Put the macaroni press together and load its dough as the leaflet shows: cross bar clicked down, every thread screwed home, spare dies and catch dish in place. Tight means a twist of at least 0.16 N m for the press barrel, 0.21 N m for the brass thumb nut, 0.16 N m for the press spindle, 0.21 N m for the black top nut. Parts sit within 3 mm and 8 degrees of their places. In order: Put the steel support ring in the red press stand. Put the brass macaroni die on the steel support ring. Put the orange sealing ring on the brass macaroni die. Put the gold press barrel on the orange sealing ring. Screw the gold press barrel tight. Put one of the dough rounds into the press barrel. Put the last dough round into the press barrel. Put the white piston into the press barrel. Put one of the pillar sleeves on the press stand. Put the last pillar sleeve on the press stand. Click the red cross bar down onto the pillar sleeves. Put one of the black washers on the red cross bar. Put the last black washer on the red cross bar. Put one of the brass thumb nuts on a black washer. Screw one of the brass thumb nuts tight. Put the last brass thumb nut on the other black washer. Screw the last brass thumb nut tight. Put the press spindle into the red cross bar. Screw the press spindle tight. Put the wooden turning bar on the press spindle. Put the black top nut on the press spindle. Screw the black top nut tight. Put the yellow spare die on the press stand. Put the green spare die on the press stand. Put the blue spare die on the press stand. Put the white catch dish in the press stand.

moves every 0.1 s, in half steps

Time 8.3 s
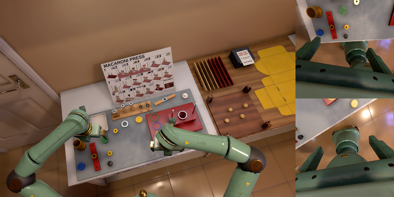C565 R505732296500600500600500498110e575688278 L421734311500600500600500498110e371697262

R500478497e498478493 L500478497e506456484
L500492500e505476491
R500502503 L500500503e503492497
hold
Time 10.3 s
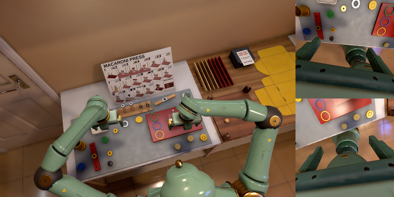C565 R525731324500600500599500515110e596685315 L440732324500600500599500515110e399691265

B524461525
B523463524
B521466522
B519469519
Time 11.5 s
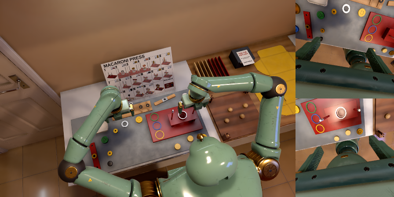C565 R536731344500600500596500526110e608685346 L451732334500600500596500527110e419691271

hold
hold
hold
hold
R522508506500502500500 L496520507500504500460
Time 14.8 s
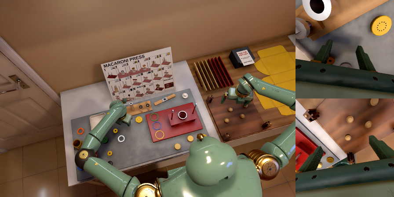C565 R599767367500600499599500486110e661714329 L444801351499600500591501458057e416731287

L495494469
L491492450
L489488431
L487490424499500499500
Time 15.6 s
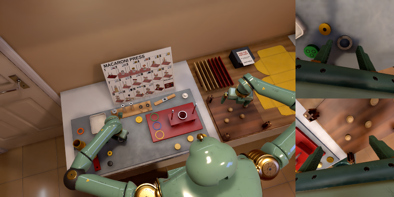C565 R599767367500600499599500486110e661714329 L440800328500600500591500458057e408730266

hold
hold
L500500500
hold
L500508500
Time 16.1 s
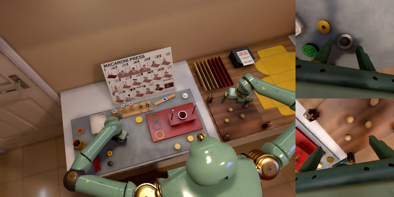C565 R599767367500600499599500486110e661714329 L439800328500600500591500458057e408730265

L501522501
L501528501
L501524501
L500516500
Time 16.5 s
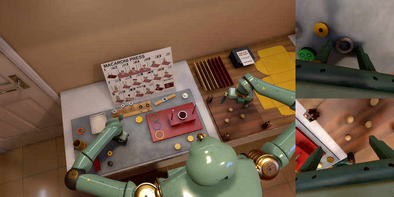C565 R599767367500600499599500486110e661714329 L440806328500600500591500458057e408732266

hold
hold
L501498499500500500470e499492499
hold
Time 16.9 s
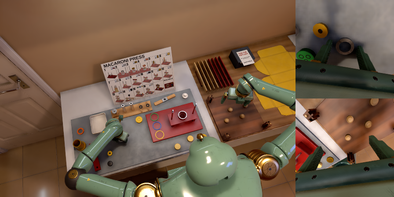C565 R599767367500600499599500486110e661714329 L439807328500600500591500458049e408732267

hold
hold
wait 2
L503480505
L507458517
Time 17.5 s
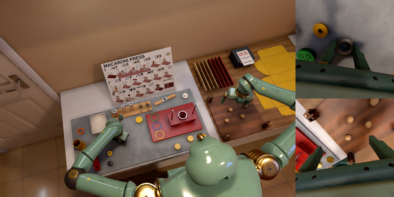C565 R599767367500600499599500486110e661714329 L440805328500600500591500458040e408731267

L518448537501504499500
L532446555503506500500
L541446566503508500500
L548444569503510500500
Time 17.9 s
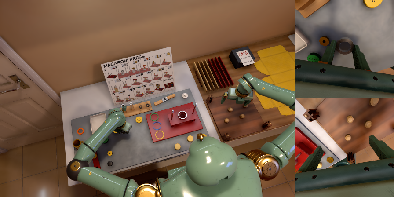C565 R599767367500600499599500486110e661714329 L446793340500600501589500454040e411727277

L555442565503510500500
L559444560503508500500
L562444557503510497500
L566444553503512497500
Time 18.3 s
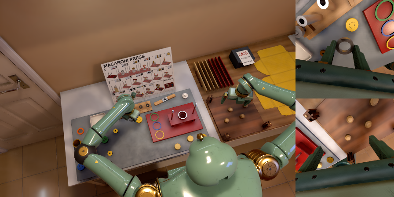C565 R599767367500600499599500486110e661714329 L459781354502600502585500448040e420721292

L571446547504510498500
L575446542504510498500
L579446535504512498500
L582448528504512498500
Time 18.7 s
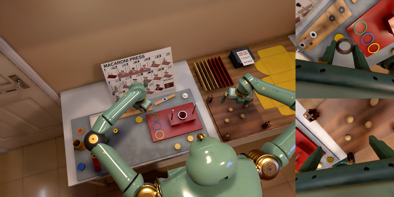C565 R599767367500600499599500486110e661714329 L475769363503600504580500441040e431715304

L588452522504510498500
L590458516503510497500
L593462507503512497500
L595470499503512497500
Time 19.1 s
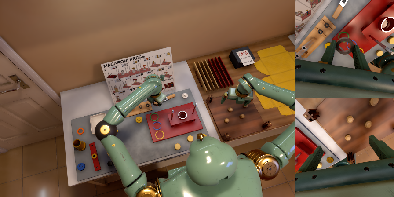C565 R599767367500600499599500486110e661714329 L496760367505600506575500434040e443709312

L597478490504512498500
L597490481503510497500
L592508475501510499500
L583526472501510499500
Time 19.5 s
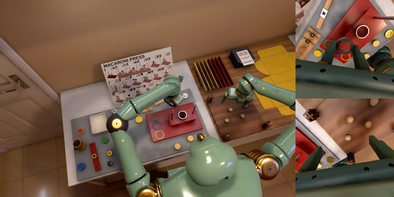C565 R599767367500600499599500486110e661714329 L517758364507600507569501428040e455706318

L568546472503508497500
L552560474503508497500
L534570480500508497500
L520574486500506497500
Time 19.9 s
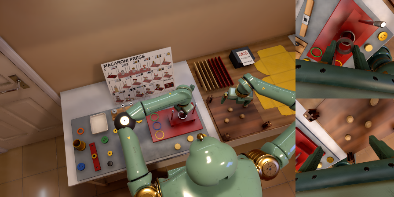C565 R599767367500600499599500486110e661714329 L529771358508599507565500424040e461713321

L511562494501504499500
L503544497
L500522497
hold
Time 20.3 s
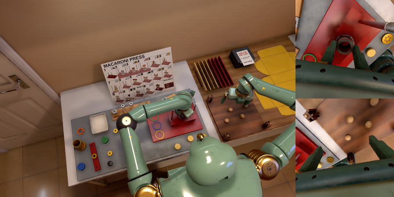C565 R599767367500600499599500486110e661714329 L530781358509599508563500423040e461720322

hold
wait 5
L501500499
L501504499
L501508499
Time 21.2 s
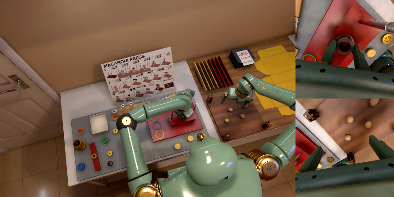C565 R599767367500600499599500486110e661714329 L531782357509599508563500423040e461720323

L501510499
L499508499
L499504499
L499502499497500503500
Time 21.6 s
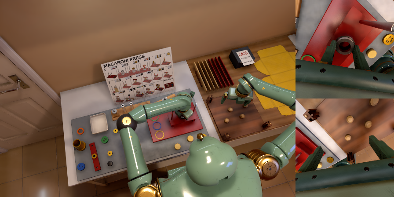C565 R599767367500600499599500486110e661714329 L530783357509599508563500423040e461721323

L500502497489500512500
L500500497487500518500
L500500500492500512500
L500500500
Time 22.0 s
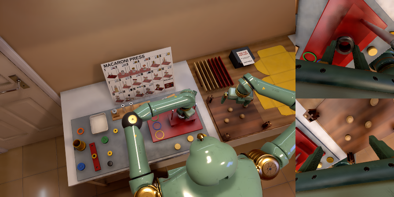C565 R599767367500600499599500486110e661714329 L531784357500600500563500423040e467719324

hold
hold
hold
L500500500
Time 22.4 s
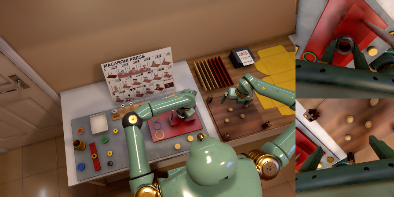C565 R599767367500600499599500486110e661714329 L531784357500600500563500423040e467719324

L500502500497500500500
hold
L500502500
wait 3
L503502500
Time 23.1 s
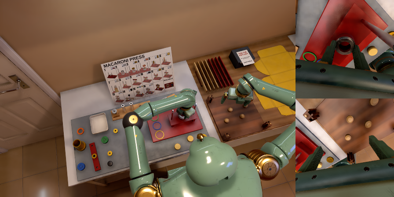C565 R599767367500600499599500486110e661714329 L531784358500600499563500423040e468719324

hold
L501504501501500499500
L499504501
L497502500
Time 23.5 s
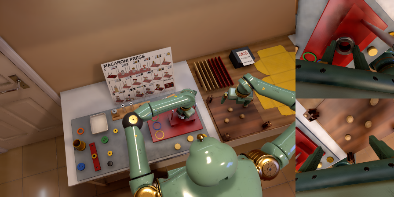C565 R599767367500600499599500486110e661714329 L531784358500600500563500423040e468720324

hold
L497502497
L498502496
hold
L503502497
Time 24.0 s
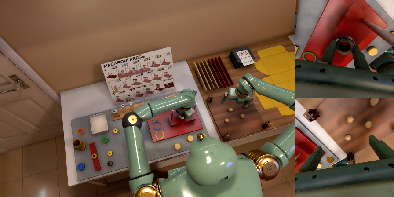C565 R599767367500600499599500486110e661714329 L530784357500600500563500423040e467719324

L504502498
hold
L501502501
hold
hold
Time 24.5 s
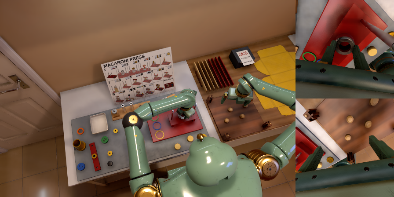C565 R599767367500600499599500486110e661714329 L531784357500600500563500423040e468719324

L500502500
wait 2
L499492499
L499482499501500499500
L499484499508502491500
L497492497515502484500
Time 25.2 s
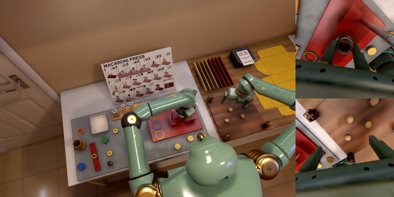C565 R599767367500600499599500486110e661714329 L531782357503600503563500422040e465719324

L497496497512500487500
hold
hold
hold
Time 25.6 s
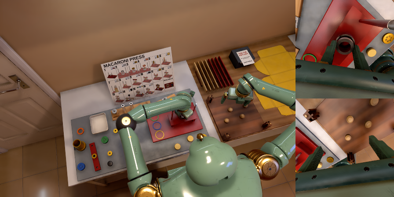C565 R599767367500600499599500486110e661714329 L530782357509599508563500422040e461720322

L500500500
L501502501499500499500
L504504501
L504506498
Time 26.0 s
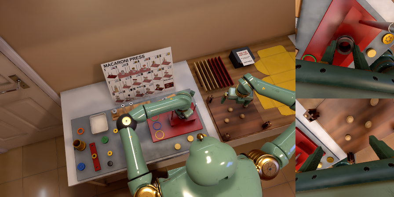C565 R599767367500600499599500486110e661714329 L531782358509599507563499422040e461721323

L501508499
L499506499
L499504499
L499502499493500507500
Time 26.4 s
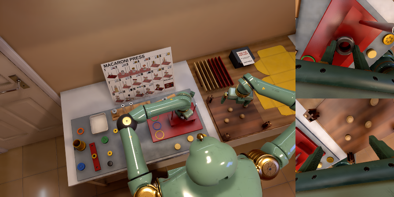C565 R599767367500600499599500486110e661714329 L531784358510599507563500422040e461722323

L499500499487500518500
L500500500488500516500
L501500499
hold
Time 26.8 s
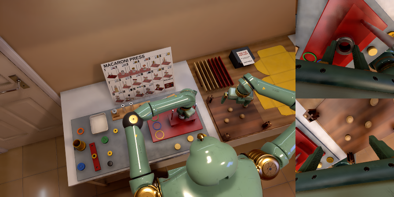C565 R599767367500600499599500486110e661714329 L531784358500600499563500422038e468719324

hold
hold
hold
hold
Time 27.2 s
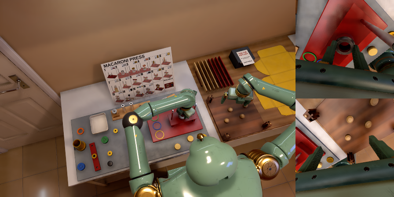C565 R599767367500600499599500486110e661714329 L531784357500600500563500422038e468719324

L500500500500500500514
hold
hold
hold
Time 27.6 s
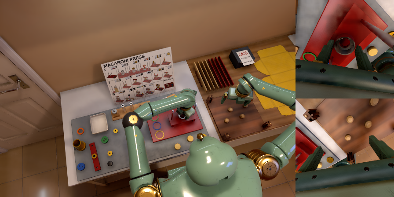C565 R599767367500600499599500486110e661714329 L531784358500600500563500422052e468720324

hold
hold
R483502480500504500460 L495478503
R464508460500510500460 L487460512500500500505
R446512444501514499460 L464460529
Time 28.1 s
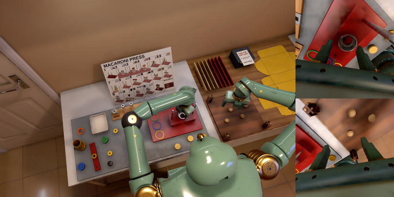C565 R593768361500600499598500481065e660714330 L528779360500600500563500422057e467717324

R435518432500520500483 L439470548
R430522428500524500500e465494533 L424478556
R430526428501526501500e456492541 L417484555
R432532426500526503500e446502546 L414490552e473502492
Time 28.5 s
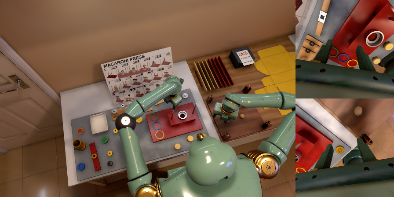C565 R578774346501600501593499463057e652713338 L511775372501600499563499422057e461717322

R435538429499526501500e436512551 L412492548
R439548433499526501500e425522551 L409494542
R442560438499526501500e424538550 L406498537
R455570452499522501500 L403496534
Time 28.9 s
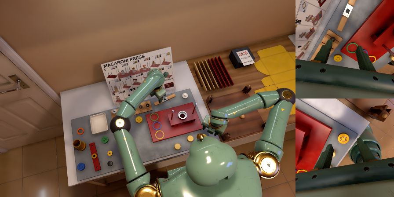C565 R565786332501600500584499446057e636717350 L490774381501600499563499422057e455718320

R470574468501518501500 L404498530
R485564481501514501500 L404500524
R494548492499508501500 L402500517
R497524497 L400500510
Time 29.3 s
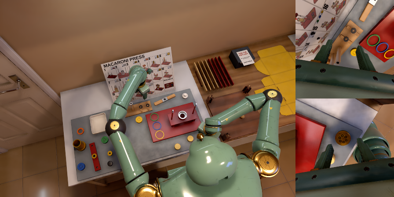C565 R562799329501600500579499439057e628727354 L468774386501600499563499422057e449721318

R499506499 L398504506
R501500499 L399504499
L399504493
L400506486
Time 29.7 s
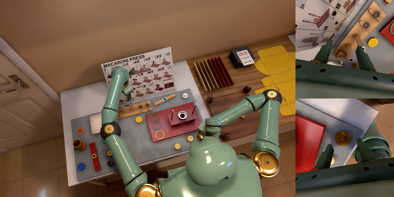C565 R562799329500600500579500439057e628728354 L446775386501600499563499422057e443723315

L402508480
L402508475
L403508470
L406510465e466502469
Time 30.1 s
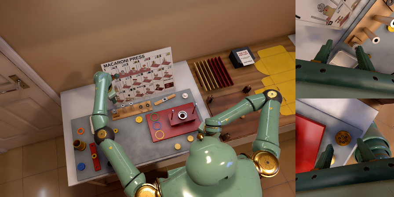C565 R562799329500600500579500439057e628728354 L424778380501600499563499422057e436726310

L410512457e463502467
L412514451e459506461
L415516448
L417516445
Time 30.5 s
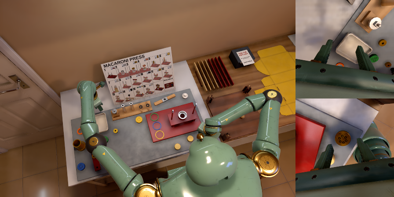C565 R562799329500600500579500439057e628728354 L407781370501600499563499422057e427727302

L420518443
L422520437
L426524432
L431528431
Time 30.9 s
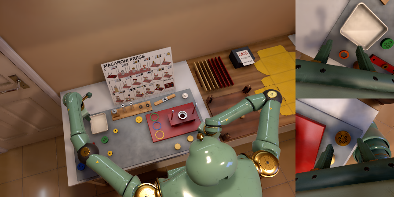C565 R562799329500600500579500439057e628728354 L387786355500600499563499422057e419730292

L436534430
L445540435
L457544443
L474544463
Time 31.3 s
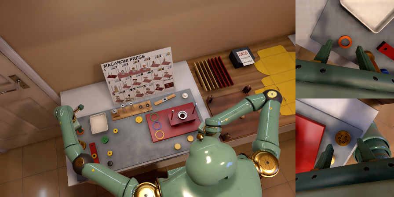C565 R562799329500600500579500439057e628728354 L376796341500600499563499422057e414734281

L488538481
L497522492
hold
hold
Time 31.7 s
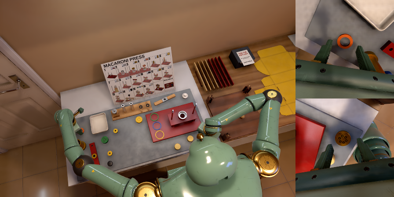C565 R562799329500600500579500439057e628728354 L375800340500600499563499422057e413736280

L500498500
hold
R500502500
R502518507
R504532511
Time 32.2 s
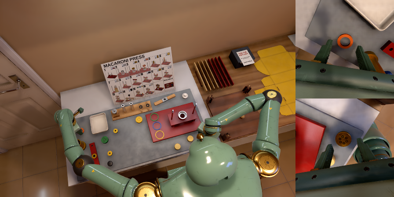C565 R562801330501600500579500439057e628729354 L375800340500600499563499423057e413736280

R502534507
R500528503503502500500
R500514500
R500502500500500500500
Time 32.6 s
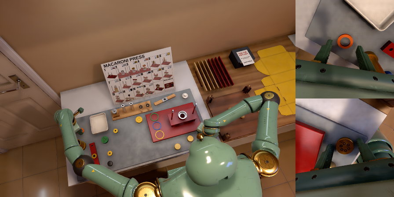C565 R562807331501600501579500438057e628732354 L375800340500600499563499422057e413736280

hold
R501500499500500500470
hold
hold
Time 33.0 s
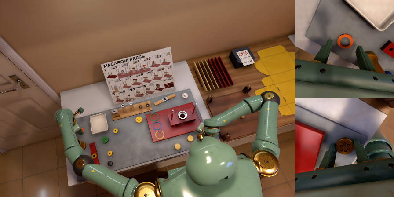C565 R562807331501600501579500438041e628732354 L375800340500600499563499423057e413736280

hold
R500498500
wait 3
R499476499500502500500
R491452498500508500500
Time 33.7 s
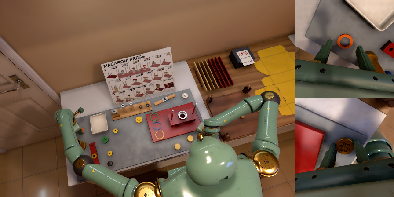C565 R562805331501600500578500438041e628731354 L375800340500600499563499423057e413736280

R470440498501518499500
R450436496504524496500
R438442501504528496500
R435450510504532498500
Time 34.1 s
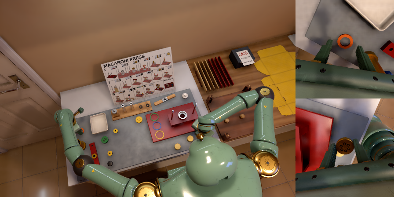C565 R552791330503600502566499425040e617725357 L375800340500600499563499423057e413736280

R439456518503532497500
R442460523504532496500
R445464534504532496500
R452466545503532497500
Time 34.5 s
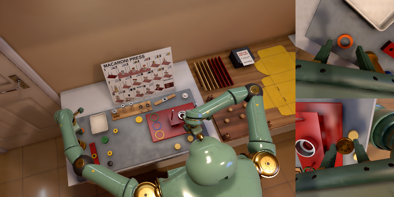C565 R539782336507600503545499411040e603720358 L375800340500600499563499423057e413736280

R460468558503532497500
R467474567503530497500
R478484574503528497500
R487498572503524497500
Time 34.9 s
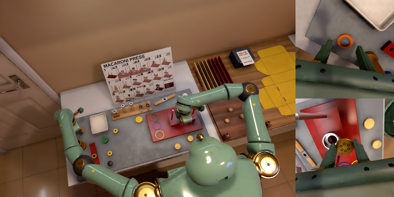C565 R531777350511599501523499403040e598716358 L375800340500600499563499423057e413736280

R497514548504516498500
R501524523503508500500
R502518507
hold
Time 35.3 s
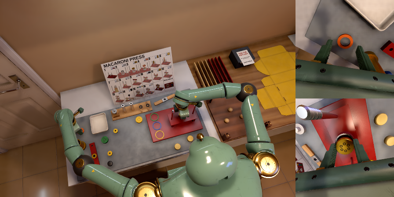C565 R531781357512599501515500401040e597718358 L375800340500600499563499423057e413736280

hold
hold
R500500500501500499500
R500502500
